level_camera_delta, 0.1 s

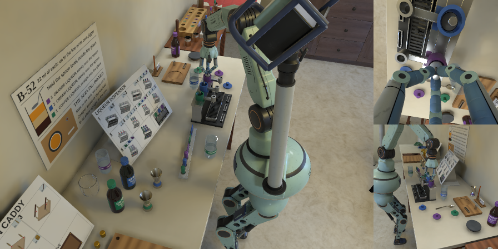R 116 911 1402, 1 100 -1, -86 1 51, 6, tips 0 -10 146, 9 6 146, -11 6 146. Base. Camera 1094, 0 68 73, 100 0 0

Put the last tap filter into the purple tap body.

R500509501500500500494t500510495i485492491m514491491 B500500500
